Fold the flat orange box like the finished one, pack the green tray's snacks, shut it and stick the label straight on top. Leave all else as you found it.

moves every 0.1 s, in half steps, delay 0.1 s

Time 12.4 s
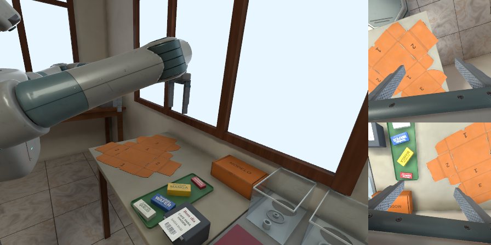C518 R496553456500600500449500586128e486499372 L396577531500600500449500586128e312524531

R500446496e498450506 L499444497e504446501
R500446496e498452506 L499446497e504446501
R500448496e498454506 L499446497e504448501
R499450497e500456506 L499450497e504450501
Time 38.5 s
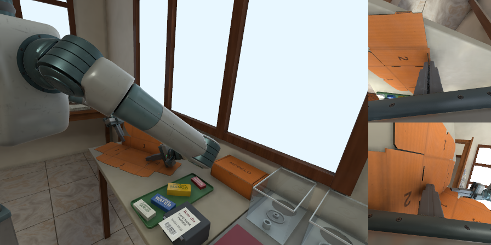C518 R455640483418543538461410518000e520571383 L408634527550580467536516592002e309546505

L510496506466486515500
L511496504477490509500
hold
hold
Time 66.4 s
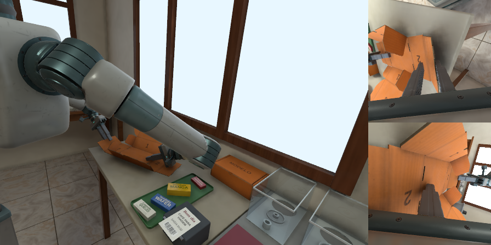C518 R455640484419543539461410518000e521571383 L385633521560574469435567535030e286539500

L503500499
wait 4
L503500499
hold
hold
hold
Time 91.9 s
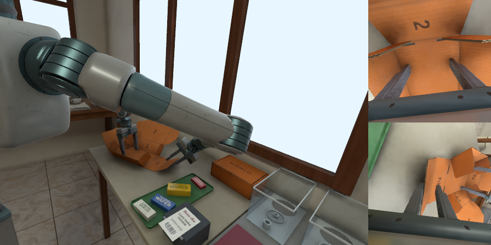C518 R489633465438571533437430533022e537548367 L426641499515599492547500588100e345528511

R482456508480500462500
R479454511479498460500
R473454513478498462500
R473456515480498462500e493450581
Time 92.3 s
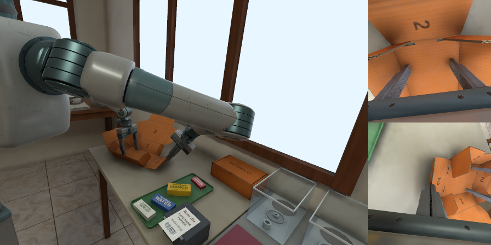C518 R486626467456587524424450541002e539536377 L426641499515599492547500588100e345528511

R468456518480498462500e486450593
R465460519480498462500
R462462520480498462500
R459462523479498464500
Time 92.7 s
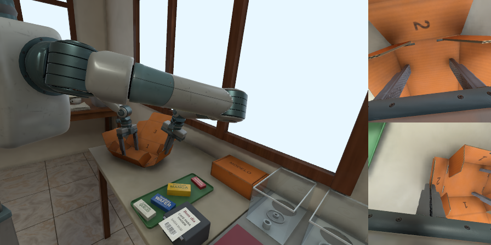C518 R482619469476596514415472545002e537529389 L426641499515599492547500588100e345528511

R448460529482498468500
R433456534485498471500
R420460542487498478500
R415470542491498484500
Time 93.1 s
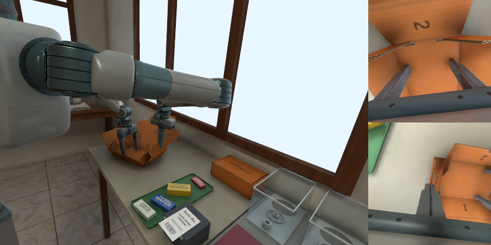C518 R474612474497600502412496547002e529524409 L426641499515599492547500588100e345528511

R438482532
R473492513e479496526
R520500488505500510500e529498464
R555508469510500519500
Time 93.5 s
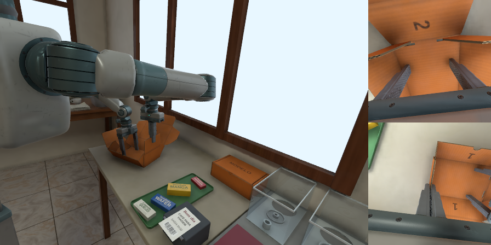C518 R464609479504600498412505547002e521522422 L426641499515598492547500588100e345528511

R567516464515500529500
R562522466517500534500
R552526471519500539500
R543524476518500537500
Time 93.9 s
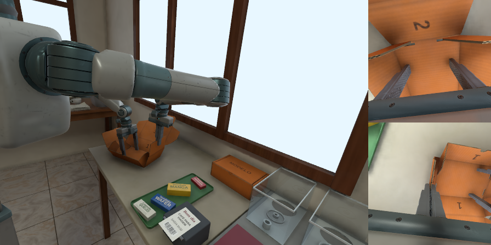C518 R473611474490599506412488547002e531524406 L426641499515599492547500588100e345528511

R530516484512500526500
R514508492506500513500
R503500497
hold
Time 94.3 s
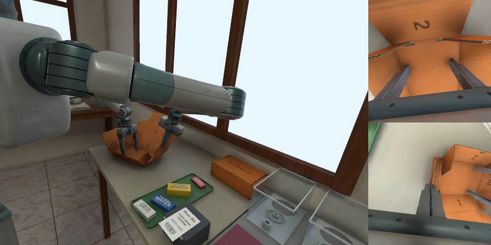C518 R479615471473595515416469545002e537529389 L426641499515599492547500588100e345528511

hold
R498500499500500500500
hold
hold
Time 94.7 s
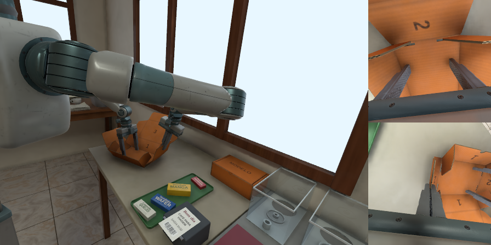C518 R479615471472595515416468545002e537529389 L426641499515598492547500588100e345528511

hold
R498498499500500500540
R500498500498500499540
R501496498499498497540
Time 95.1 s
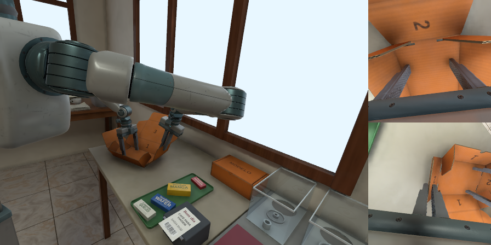C518 R479615471472595515416468545040e538529389 L426641499515599492547500588100e345528511

R502496501499498497540
R500498500500500500540
R499500502500500500540
R499500502500500500540
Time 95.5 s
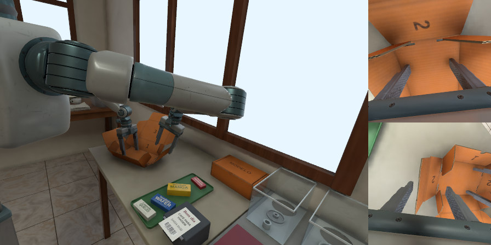C518 R479614470473595515416469545113e538529389 L426641499515599492547500588100e345528511

R499500502500500500515
hold
hold
R498496499
R506468496
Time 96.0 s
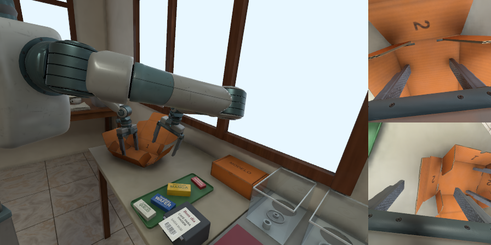C518 R479614471473595515416469544128e538529389 L426641499515599492547500588100e345528511

R515432493501496498500
R515424501501486498500
R499442513503472497500
R487466527504462495500
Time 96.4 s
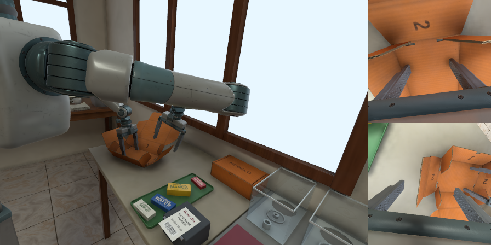C518 R482606470473595515415469542128e539525387 L426641499515599492547500588100e345528511

R479482533506458496500
R478490534506458496500e480494552
R478492534506458496500e481492549
R478492534507458494500
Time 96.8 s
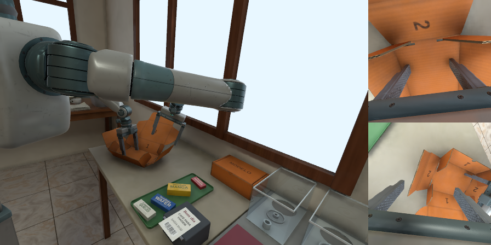C518 R479601475472595511407470520128e537523393 L426641499515599492547500588100e345528511

R476494534507458494500
R478494534507458494500
R478492534506458496500
R481494533506458496500
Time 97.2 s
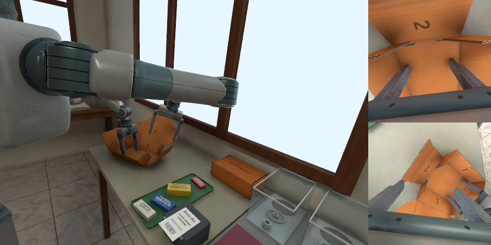C518 R476600481473596508404473494128e533522402 L426641499515599492547500588100e345528511

R482496531507458494500
R483500528508458495500
R484502524508458495500
R488506519506458496500
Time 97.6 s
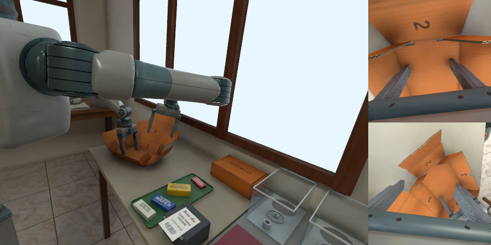C518 R472600486474596504408477468128e529522409 L426641499515599492547500588100e345528511

R490510515507458494500e480500531
R493514512507458494500e484498524
R495516509507458494500
R499520504506458496500
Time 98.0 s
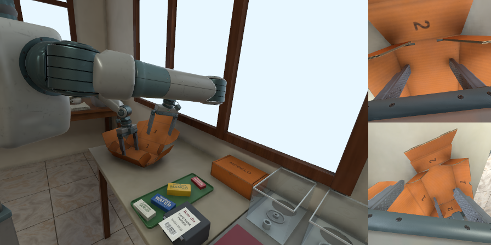C518 R471601489476597502419481445128e526522414 L426641499515599492547500588100e345528511

R499522502506458496500
R500526500506458496500
R499528502507458494500
R500538500507462494500
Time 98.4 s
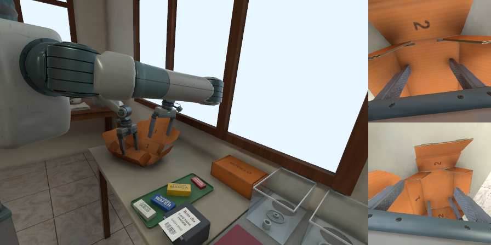C518 R471605489479598500435485425128e525524416 L426641499515599492547500588100e345528511

R500552500506466496500
R500546500503476497500
R500528500
hold
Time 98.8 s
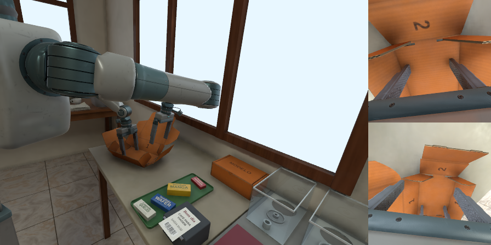C518 R471613489481598498452489413128e523528418 L426641499515598492547500588100e345528511

hold
hold
R500522500489502506500
R499540497481502510500
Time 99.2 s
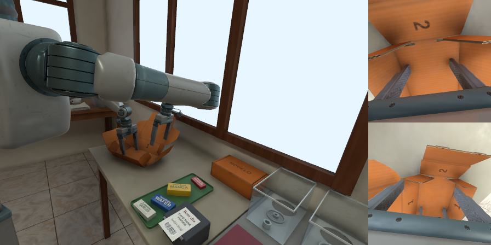C518 R471614489482598498454490412128e523529418 L426641499515598492547500588100e345528511

R495540492486502508500
R489520483499500502500e501504496
R480504469508496497500e515492482
R473496458510494495500
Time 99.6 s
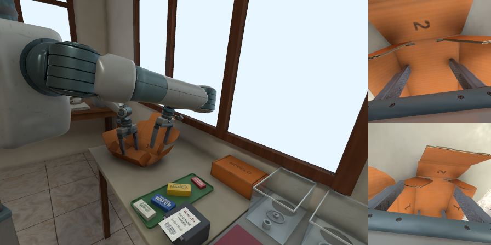C518 R470619488478597492453482413128e520532419 L426641499515598492547500588100e345528511

R468496454506490496500
R469500452500490500500
R468504454492492503500
R474508456
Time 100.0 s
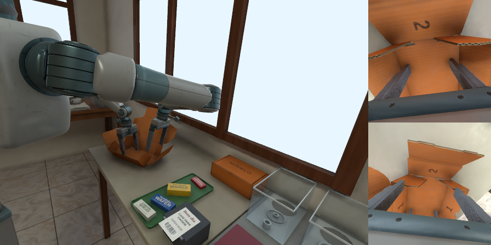C518 R465619481480598495457487411128e524531415 L426641499515599492547500588100e345528511

R480516469505498498500
R489520483519498490500
R497514501521502489500
R502506516515506493500
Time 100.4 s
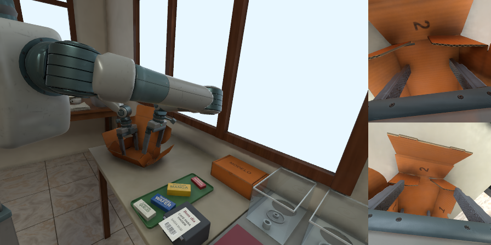C518 R462621475482598498459490409128e525532413 L426641499515598492547500588100e345528511

R504500527510510497500
R503502531507510498500
R494508526505508498500
R484512520
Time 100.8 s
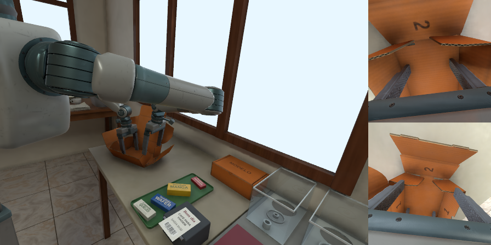C518 R462621479486599507454499411128e525533412 L426641499515598492547500588100e345528511

R476518517e479508526
R475522514
R484526509
R495528502
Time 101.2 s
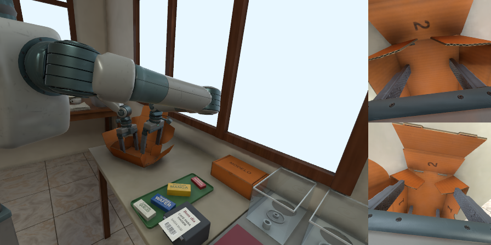C518 R459621481486599508453501412128e523533415 L426641499515598492547500588100e345528511

R501526498
hold
hold
hold
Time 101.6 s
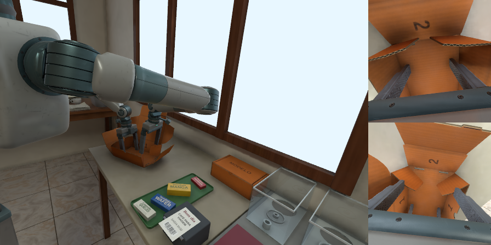C518 R458622482486599509453501412127e523533416 L426641499516598492547500588100e345528511

L494486498500500500460
L494444498500498500460
L490404498496494500460e470438512
L489380502490486498483e459428512
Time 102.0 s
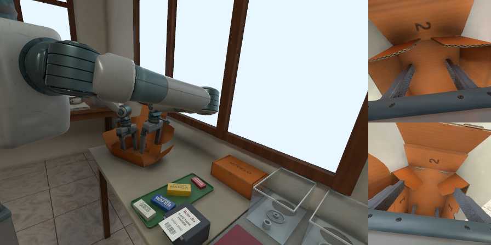C518 R458622483485598509453501412127e523533416 L426639499515598492547500588067e344527511

L478384502484478498500e443436510
L473394504478472496500e429452507
L468404505474468496500e426466504
L467412509472466496500e425472501
